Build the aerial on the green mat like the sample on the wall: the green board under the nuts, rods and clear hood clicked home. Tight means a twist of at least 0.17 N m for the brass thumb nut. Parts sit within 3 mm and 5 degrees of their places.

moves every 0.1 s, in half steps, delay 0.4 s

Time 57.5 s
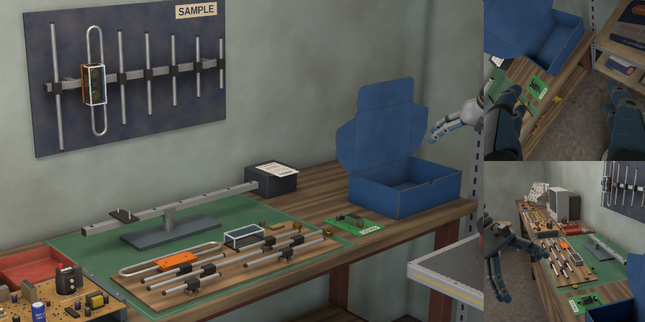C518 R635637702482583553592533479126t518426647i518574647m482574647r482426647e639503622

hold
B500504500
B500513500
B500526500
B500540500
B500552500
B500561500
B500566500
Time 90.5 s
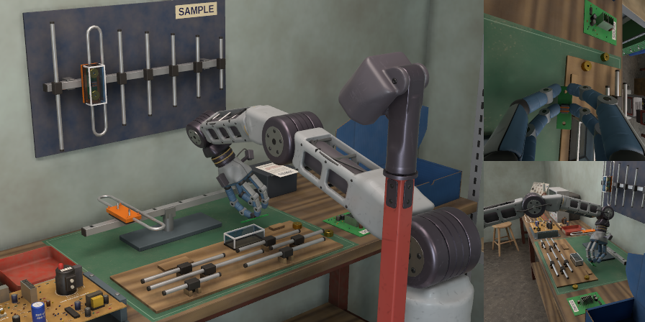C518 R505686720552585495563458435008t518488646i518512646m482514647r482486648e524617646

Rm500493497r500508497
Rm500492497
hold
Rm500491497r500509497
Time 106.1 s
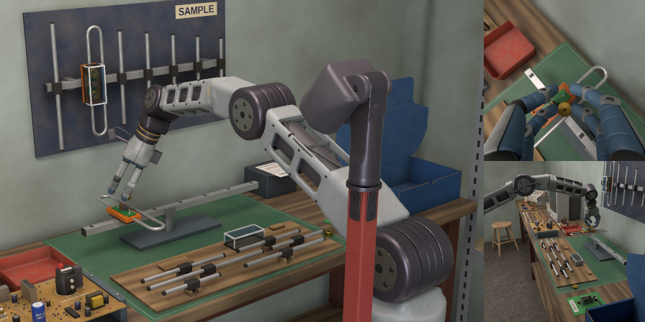C518 R424665700454589501502500600016t518484647i518516647m482518647r482483647e511596626

R469510497503522499500
R479518498503514499500m500483493
R493520502m500482493r500517493
R496522500500508500500
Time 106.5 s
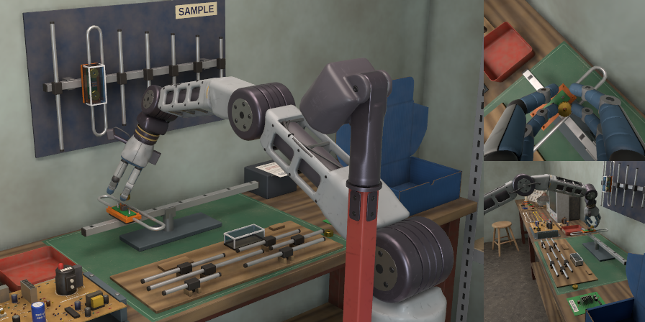C518 R421665700455589505509499600016t518484647i518516647m482518647r482483647e509596624

R499512502500534500500
R501504503500564500500
R503502503501580498500m500482493r500518493
R503502503501586498500
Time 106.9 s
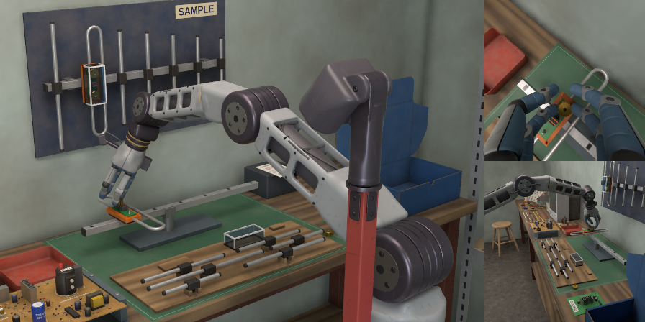C518 R418669700456589509517498599016t518484647i518516647m482517647r482482647e507597624

R503502503501586498500m500481492
R506502502500586500500r500518493
R506502502500586500500
R506502502501586498500m500480492r500519493
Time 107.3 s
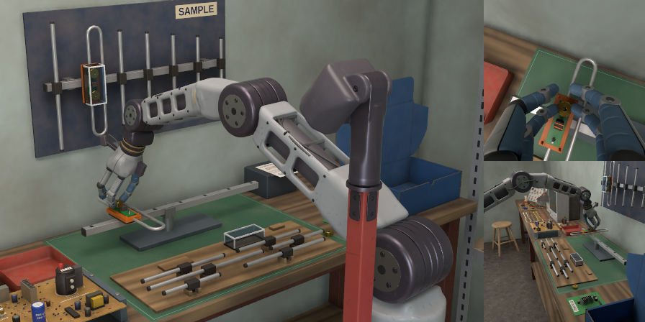C518 R418669701463589526555498583016t518484647i518516647m482518647r482483647e506592619

R506502500501588498500
R504502500503582499500
R503500497503554499500m500480491
R501500498501524498500
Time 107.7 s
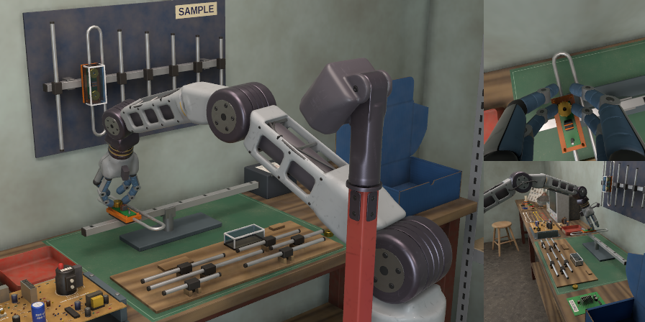C518 R420669702487589543595499532016t518484647i518516647m482517647r482483647e498596614

R503500499m500479491r500519493
R501502498m500479491r500520492
hold
Rt500496500i500503500m500482492r500516493
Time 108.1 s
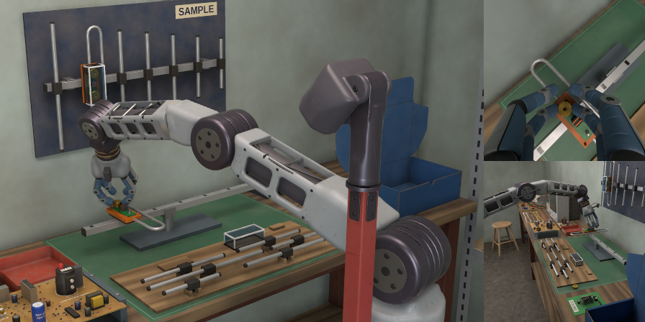C518 R421669702505589545600498493016t518484647i518516647m482518647r482483647e492608615

Rt500493500i500507500m500486492r500512493
Rt500490500i500510500m500491493r500507494
Rt500490500i500511500m500496494r500502495
Rm500498496r500501497
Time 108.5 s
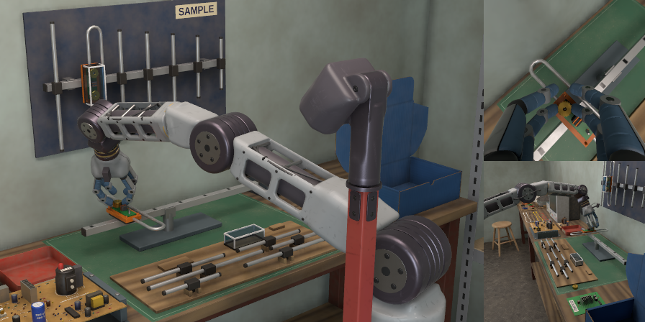C518 R421669702505589545600498492017t518483647i518516647m482518647r482483647e492609615

Rm500500498r500499499
Rm500501499r500497500
Rm500503501r500495501
Rm500504502r500492503
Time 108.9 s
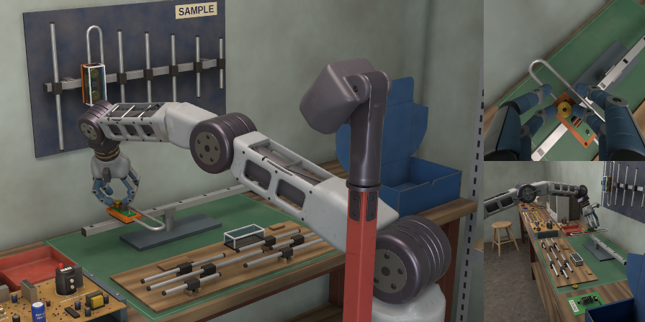C518 R422670702505589545600498492038t518472647i518527647m482518643r482481644e492609615

Rm500507503r500492503
Rm500507503
Rm500506502
hold
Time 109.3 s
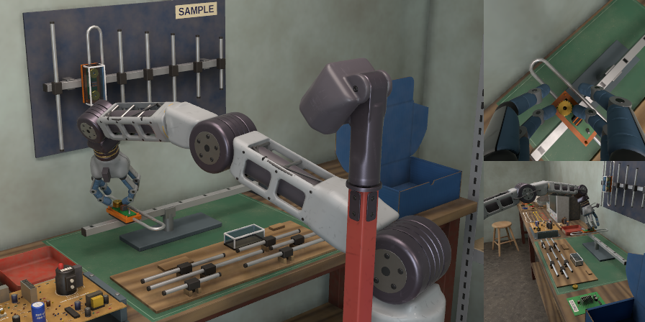C518 R421669702505589545600498493043t518471647i518529647m482521643r482478644e492609614

R499496502500494500500t500502500i500498500m500499500r500501500
R499480504495464502500t500505500i500495500m500494500r500505500
R499466504492430503500t500508500i500491500m500491500r500509500
R499470502494410504500t500510500i500489500m500489500r500511500
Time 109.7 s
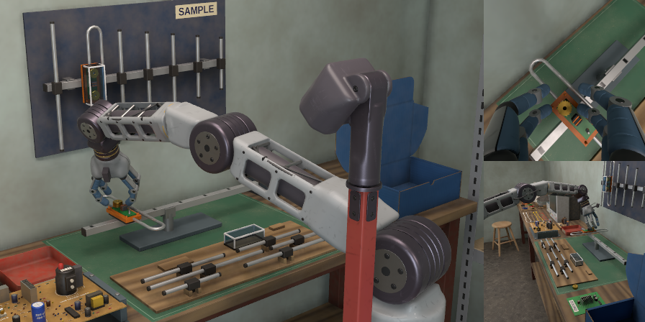C518 R421670702505589545600498493043t518471647i518529647m482529647r482471646e492609615

R493492497497406501500t500511500i500489500m500489500r500511500
R493502497497408501500t500503499i500495499m500496499r500504499
R493502495497406501500t500507497i500489496m500489496r500511496
R495500496499406502500t500502500i500498500m500498500r500502500
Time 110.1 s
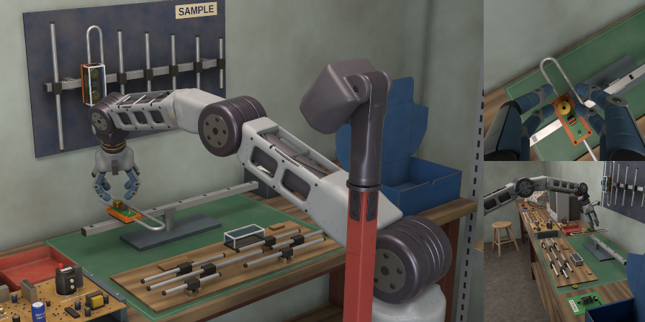C518 R420665702487591540595499532027t518479647i518521647m482521647r482479647e499596615

R496502494499406502500t500501500i500498500m500498500r500501500
R496508494500406500500t500505499i500492498m500493498r500507498
R498510495499416502500t500501501i500500501m500501501r500500501
R498516499499478502500t500502499i500497499m500497499r500503499
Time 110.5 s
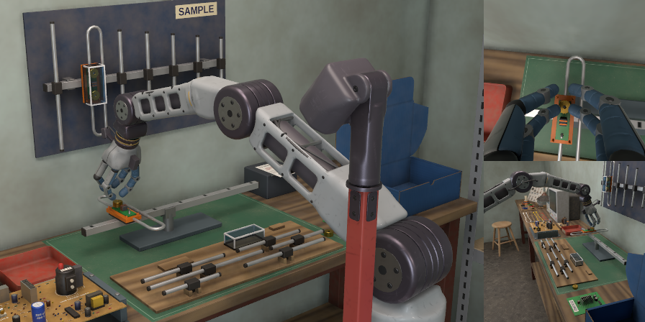C518 R419665701465591524557500582009t518487645i518512645m482511645r482489645e505593619

R500514504500544500500t500498501i500505502m500504502r500496502
R501510503501584498500t500498501m500505502
R504510506501594498500m500505503r500496503
R507510505500596500500m500506503r500495503
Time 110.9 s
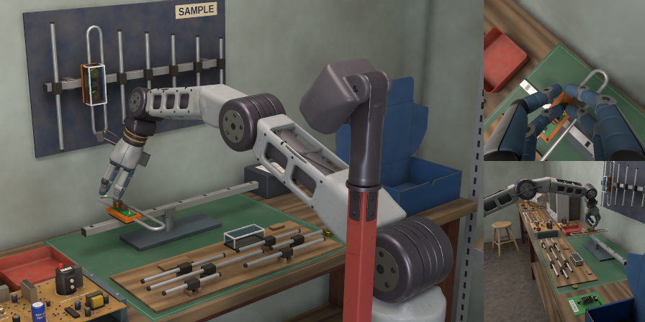C518 R418667700458591504510500600005t518489646i518509645m482509645r482490645e506601625

R507510505500596500500m500506503r500494503
R507512503501594498500m500507503r500493503
R509510504501594498500m500508503r500492503
R509510504501592498500m500509503
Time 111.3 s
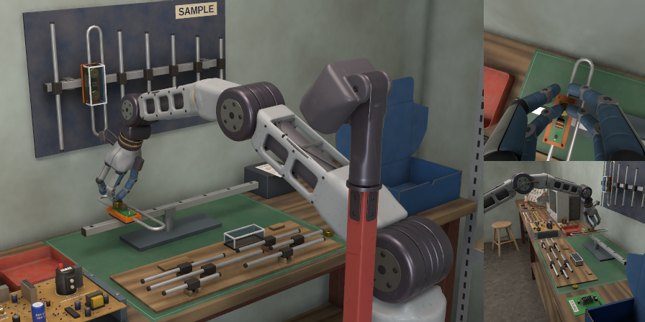C518 R418667701466591526561500580010t518487646i518513646m482509645r482491645e505594620

R508506501503586499500m500510504r500491504
R503498499503532499500m500510504r500491504
R498488499503466499500m500510503
R496488499500420500500r500491503
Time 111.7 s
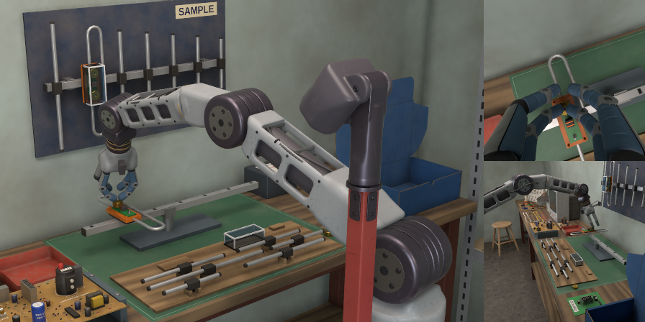C518 R421667703491591541598501520010t518487647i518513647m482510645r482490645e497600615

R493494497500408500500m500498499r500501499
R493500497500406500500m500495498r500505498
R493500495499406502500m500494498
R495498496499406502500
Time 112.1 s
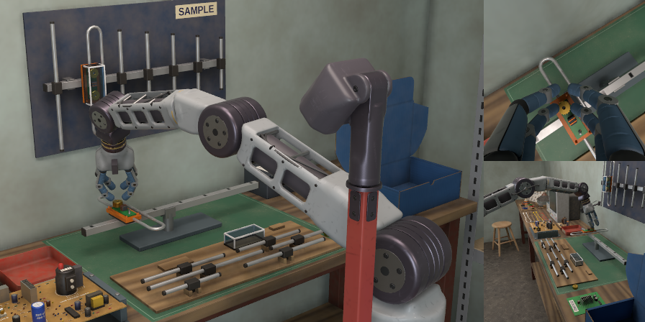C518 R421665703491591541598500521010t518487647i518513647m482518649r482482649e496601615

R496500494499406502500r500502499
R494506493500406500500
R496510494499410502500
R499516497499464502500
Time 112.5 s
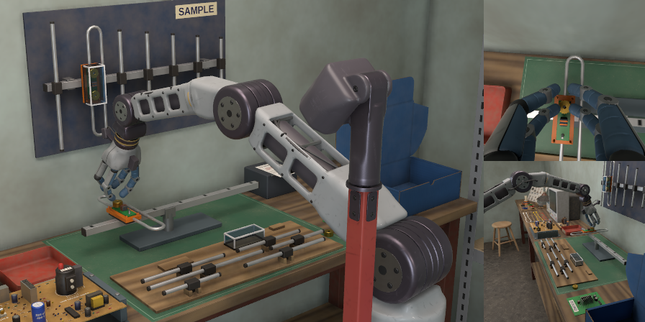C518 R419665701466591525559500581011t518487647i518513647m482514647r482486647e505593619

R500516504500534500500
R503512503501580498500
R504512506500592500500m500502501
R507512505500594500500m500502502
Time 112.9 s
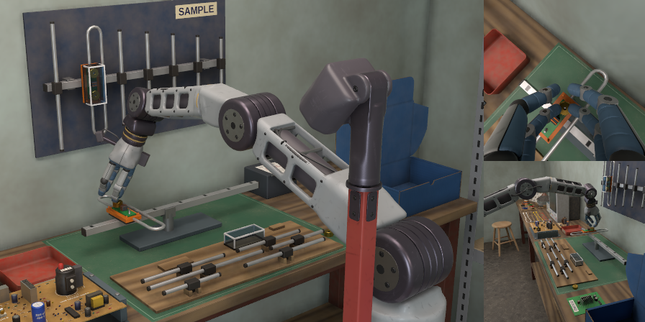C518 R418666700458591504510500599011t518487647i518513647m482513646r482486647e506601625

R507512505498596499500
R507510503500596500500m500503503
R507510503501596498500r500503499
R508510501501592498500m500504503
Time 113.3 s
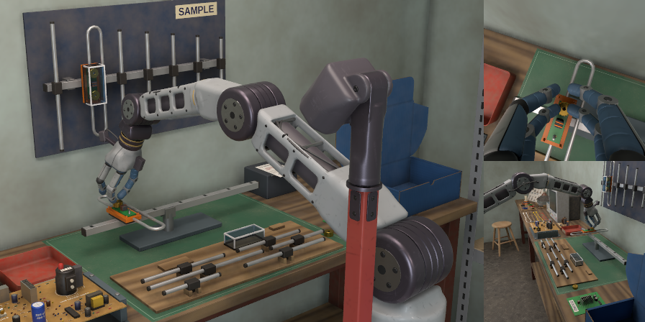C518 R418667702465590525558500582011t518487647i518513647m482512645r482486647e505594620

R507508503501590498500m500504502
R504500500502546501500m500505503
R498490499502478501500r500504498
R494486498500426500500m500505502
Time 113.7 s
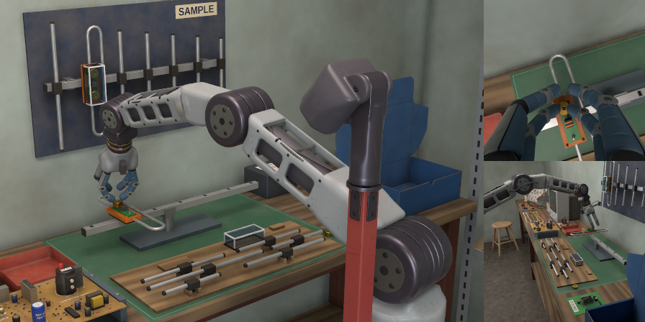C518 R421667703490591541597500523011t518487647i518513647m482511646r482485647e497599615

R493492497500410500500m500500499r500501500
R493498497499408502500m500498498r500499501
R493500495499406502500
R495500496499406502500
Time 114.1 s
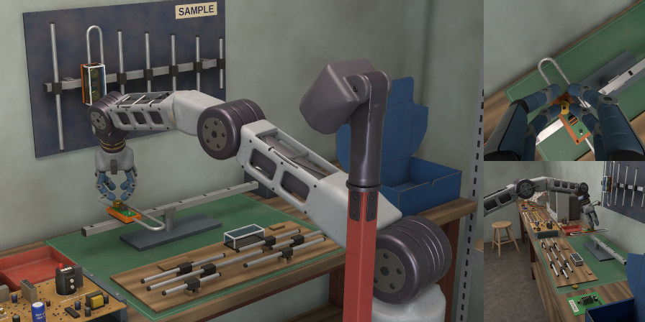C518 R421666703493591541598500518011t518487647i518513647m482515649r482488646e495602615

R496500494500406500500m500499500
R496504494500406500500
R496510494499406502500
R497516497499450502500
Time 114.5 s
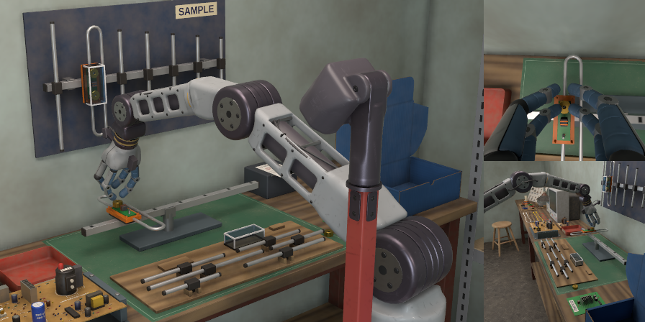C518 R419665701469591528568500573011t518487647i518513647m482514647r482488647e503593617

R501516503500520500500
R502512505500572500500
R502512507500592500500r500499501
R503512508503594499500
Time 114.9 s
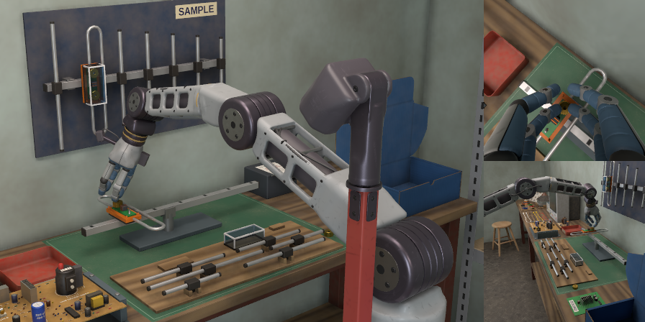C518 R418666700458591505512500599011t518487647i518513647m482513647r482488646e506600624

R504512506503594499500
R506510507503596499500m500499499r500498502
R509510505503596499500
R509510505503594499500r500497503
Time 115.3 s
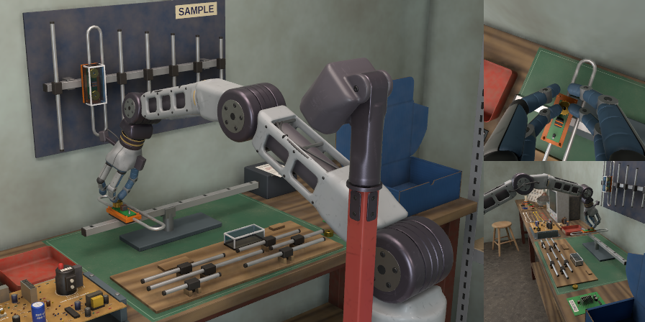C518 R418667701465591522555501583011t518487647i518513647m482514647r482488645e505595621

R509508505503590499500
R507506505503574499500
R505506504503542497500r500496503
Rm500499500
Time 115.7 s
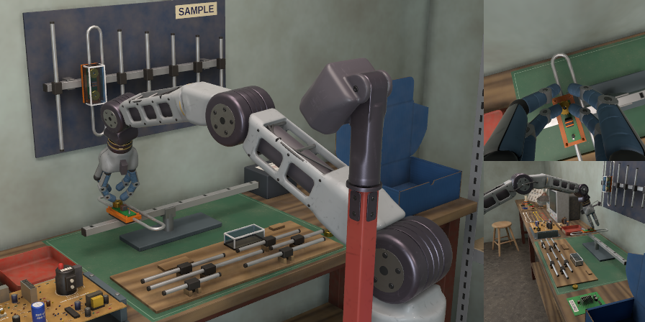C518 R420667702485591539594501534011t518487647i518513647m482514647r482488645e500596616

R501508503r500496502
hold
hold
R497498501501466498500r500495502
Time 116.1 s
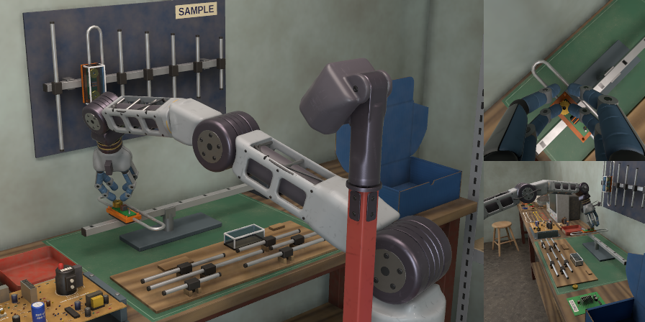C518 R422667703502591541600500494011t518487647i518513647m482513646r482488647e493609616

R494488500500430500500
R494488498502408501500
R493496497502406501500r500501499
R493502497500406500500r500503498
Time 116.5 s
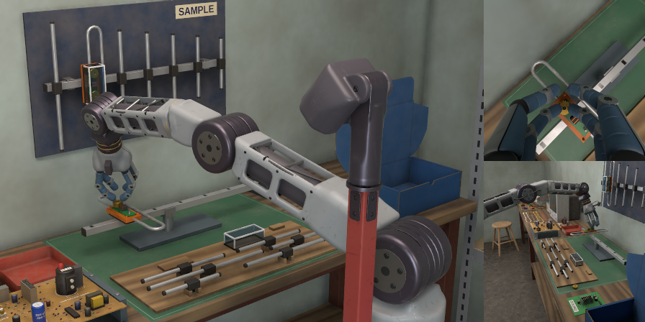C518 R421667703500591541600500501011t518487647i518513647m482513646r482488647e494607616

R493500497499406502500
R495498496499406502500
R496500494499406502500
R496508494500406500500
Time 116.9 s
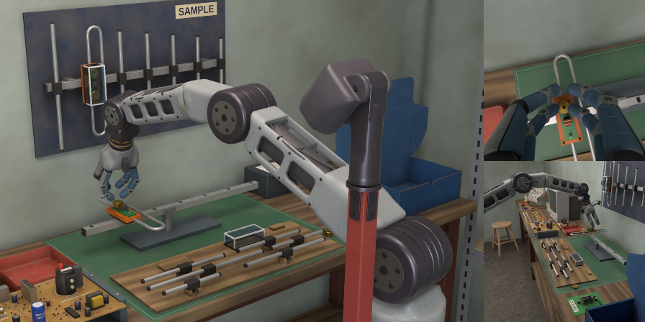C518 R420665702478591536585500553011t518487647i518513647m482513646r482485648e500594615

R498512495499416502500
R499514497499476502500
R499514504500544500500
R500514504501584498500m500501501
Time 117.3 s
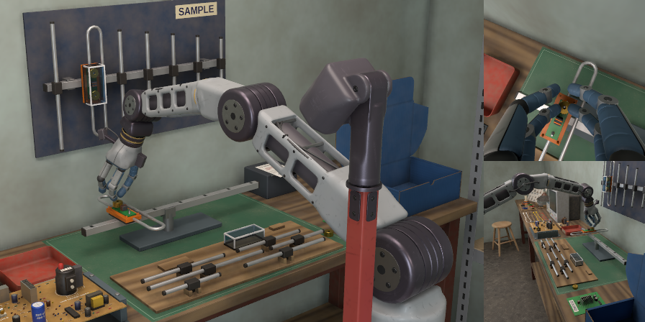C518 R418666700460591512528500596011t518487647i518513647m482513646r482487647e506598623

R504514506501594498500m500501501r500500501
R507514505500596500500
R507514505500596500500m500502501
R507514505501596498500
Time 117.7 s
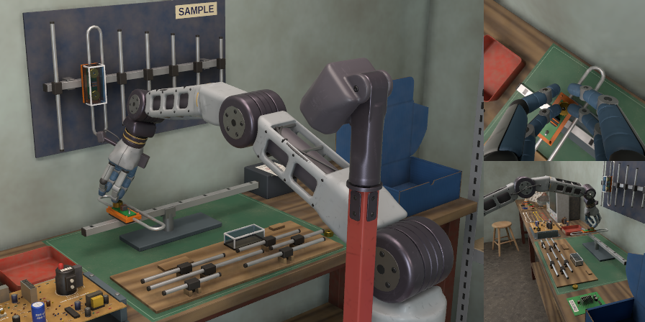C518 R418667701461591517539500592011t518487647i518513647m482512646r482487646e505596622

R507514503501596498500
R507512503503592499500
R508508501503584499500
R504500500503536499500m500502502r500499502
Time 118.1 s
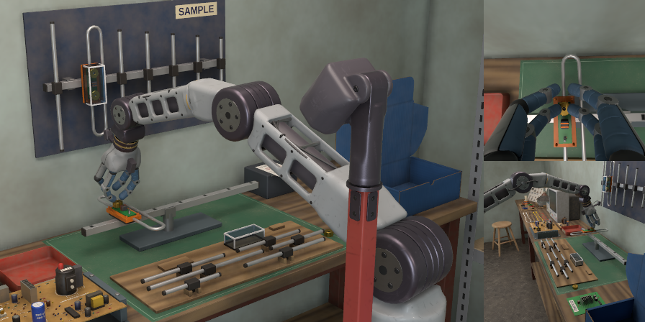C518 R420667703479591536587501550011t518487647i518513647m482512646r482488646e501595616

R498490499501470498500
R494488498500424500500
R492492499502408501500m500499499r500500499
R493498497501406503500
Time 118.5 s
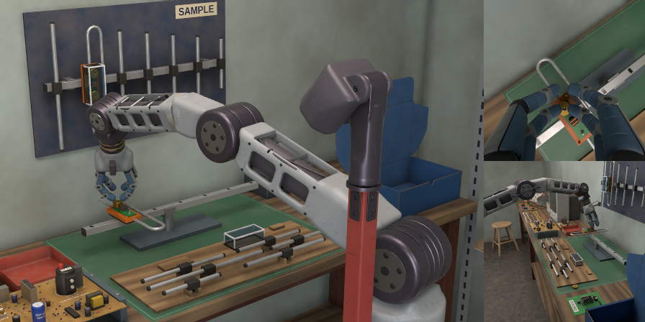C518 R421667703499591542600500502011t518487647i518513647m482513646r482488646e494605616

R493500495499406502500
R495500496500406500500
R496500494500406500500
R496506494499406502500
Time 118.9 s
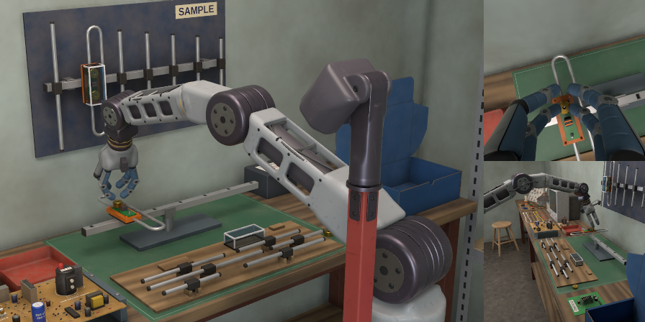C518 R420665702479591537587500549011t518487647i518513647m482514647r482487647e500595615

R496508494499408502500
R497516497500456500500
R499516502500526500500
R502514505500576500500
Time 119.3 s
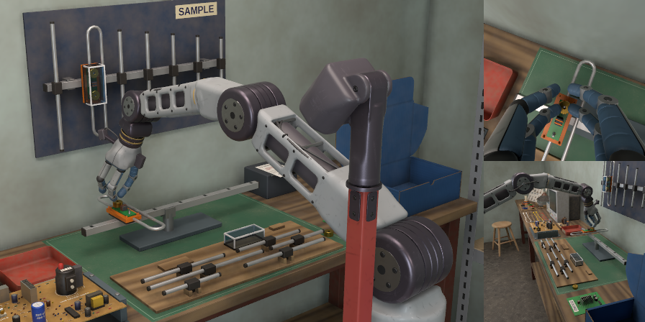C518 R418665701462591517540500592011t518487647i518513647m482513647r482487647e505594620

R503512508500592500500
R505512508501596498500r500499502
R506512507501596498500
R506512507503596499500m500499500
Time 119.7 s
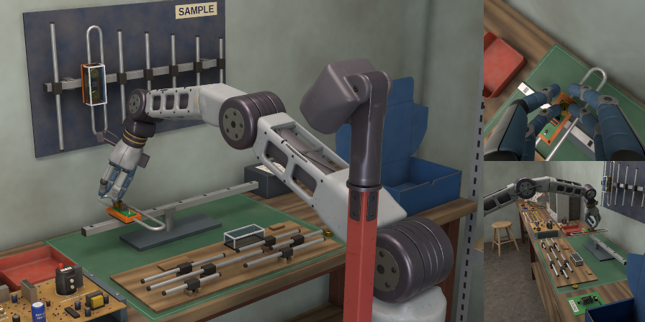C518 R418667700459591512527500596011t518487647i518513647m482513647r482488645e506600624

R508512507503596499500r500498503
R509510505503592499500
R509508505503588499500r500497503
R505502504503554497500
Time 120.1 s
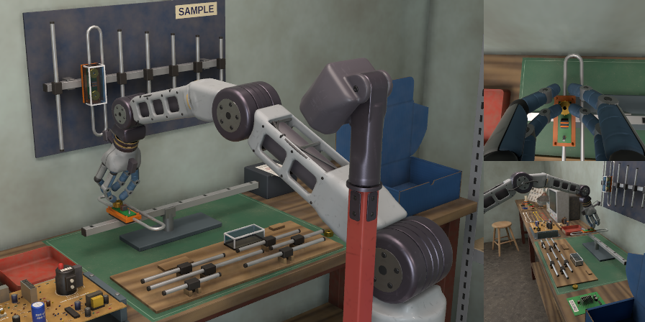C518 R419667702477591535584501554011t518487647i518513647m482514647r482488645e501594616

R499492502503490497500r500497502
R497488501503434499500r500496502
R494490498502410501500
R493500497502408501500r500500499
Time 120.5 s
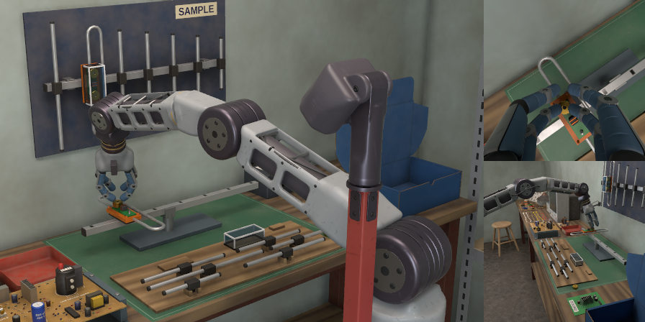C518 R421667703498591541600501502011t518487647i518513647m482514647r482489647e494605616

R493500495500406500500r500501498
R495500496499406502500
R495500496499406502500r500501499
R496504494499406502500
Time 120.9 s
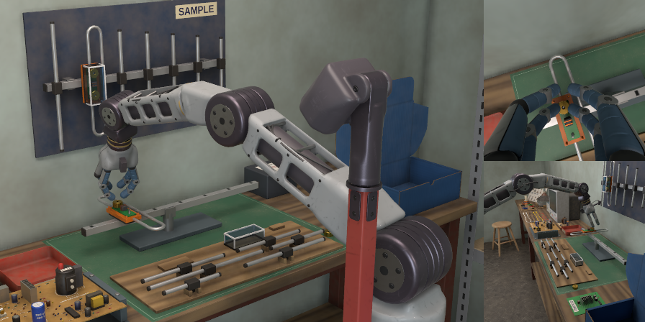C518 R420665702478591536585500552011t518487647i518513647m482513647r482485648e501594616

R496508494500406500500
R498514495500438500500
R497516501500506500500
R500512504500564500500
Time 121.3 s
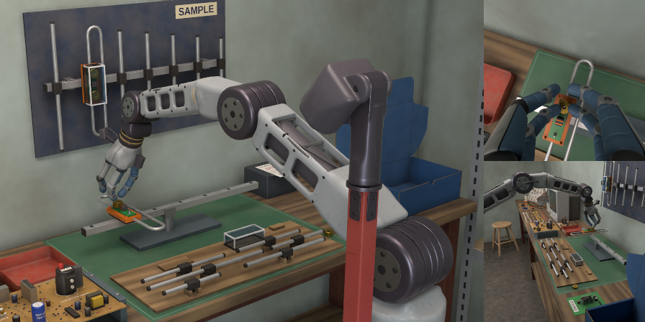C518 R418665701461591516537500593011t518487647i518513647m482513647r482487646e506596622

R502512507500590500500r500500501
R505512508500594500500r500499502
R506510507501594498500
R506510507503596499500
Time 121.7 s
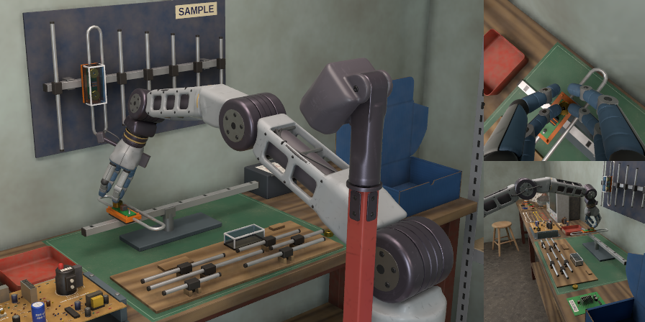C518 R418667700460591513531500595011t518487647i518513647m482513647r482488645e506598623

R506510507503596499500r500498503
R508510507503594499500
R509508505503590499500m500499499
R507508505503578497500
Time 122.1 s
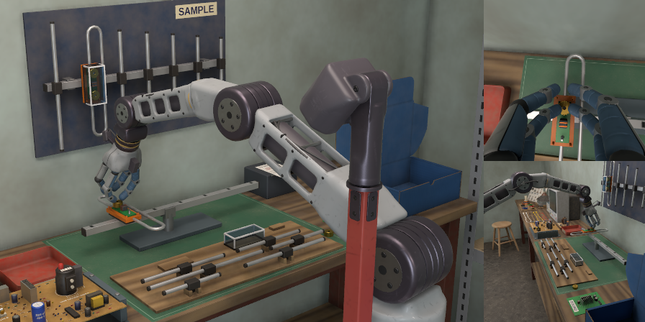C518 R419667702473591531576501564011t518487647i518513647m482513647r482488645e503594618

R505508504503550497500r500497502
R503508503
Rr500496502
hold
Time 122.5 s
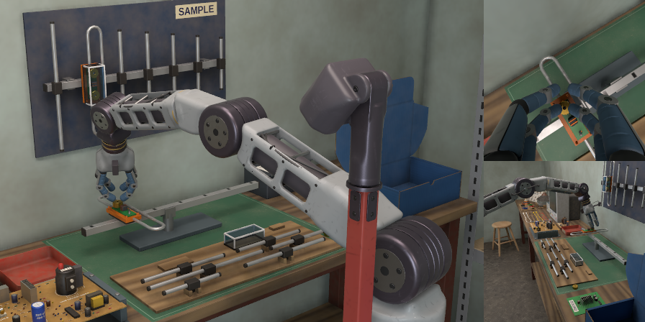C518 R421667703498591541600501502011t518487647i518513647m482513647r482488646e494606616

Rr500496502
R499502502503478499500
R497492501503444499500
R496488499500416500500r500495502
R493492497500408500500r500499500
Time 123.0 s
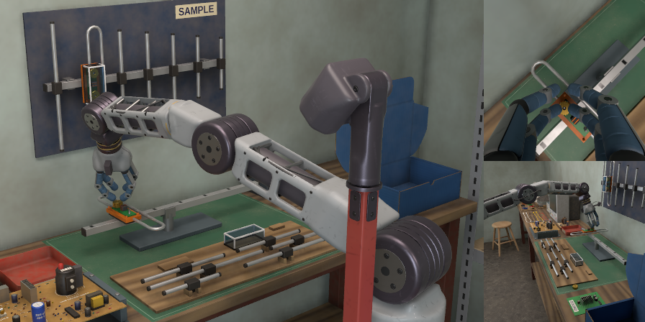C518 R422667703502591541600500493011t518487647i518513647m482513646r482488647e493610616

R493498497499406502500r500502499
R493500495499406502500
R495500496499406502500r500502499
R493500495500406500500
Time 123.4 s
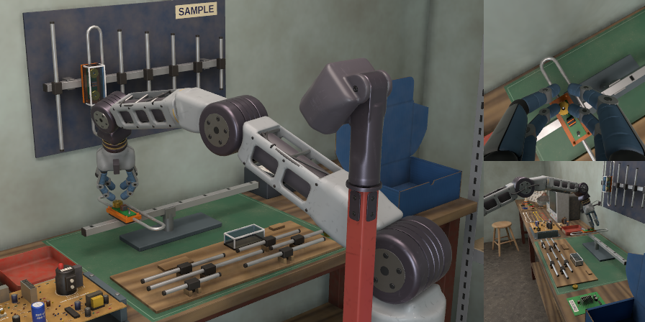C518 R421666703490591540597500525011t518487647i518513647m482513646r482485648e498598615

R494506493500406500500
R496508494499406502500
R499514497499450502500
R501516503500520500500
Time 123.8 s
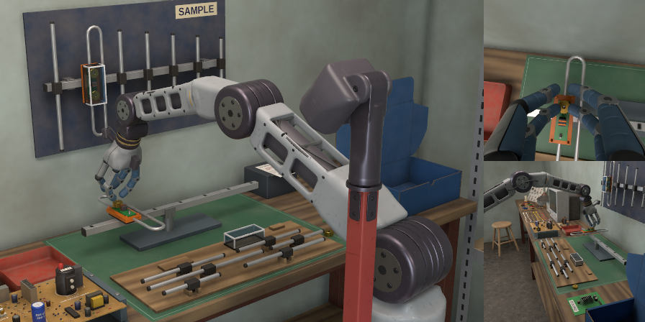C518 R419665701465591523556500583011t518487647i518513647m482513646r482487647e505594620

R503514503501572498500
R502514507500592500500
R503512508502596501500
R505512508503596499500
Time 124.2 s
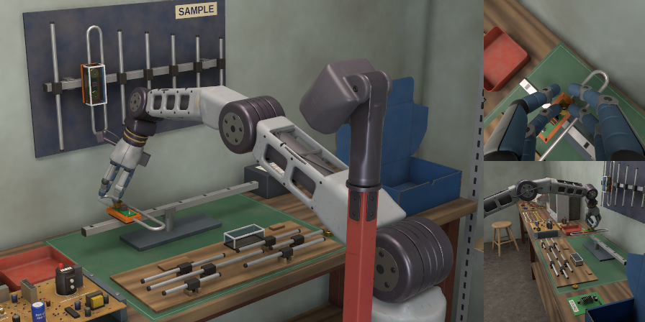C518 R418667700458591506513500599011t518487647i518513647m482513646r482487646e506601625

R506512507503594499500m500499500r500499502
R506512507503596499500r500498502
R509510505503594499500
R509508505503588497500m500499500
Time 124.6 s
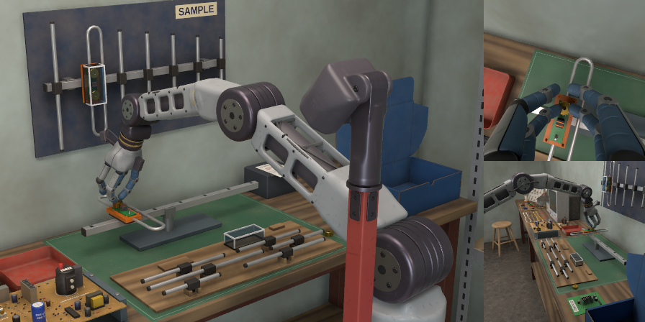C518 R419667702469591528568501573011t518487647i518513647m482513646r482488645e503593618

R507504505503560497500r500497502
R501494503503496499500
R497486501503440499500r500497503
R494488498502412501500
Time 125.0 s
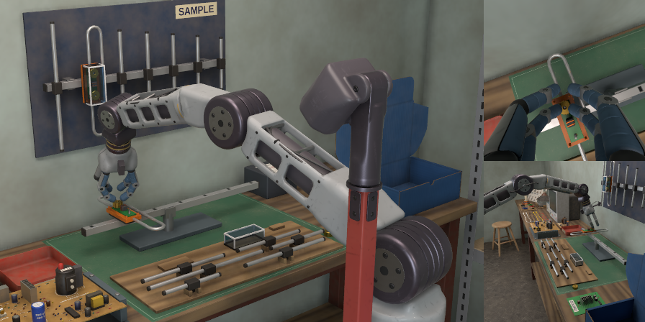C518 R421667702488591540597501526011t518487647i518513647m482513647r482488646e498598615

R491500496502406501500r500501500
R493500497499406502500r500502498
R495500496500406500500
R495500496500406500500
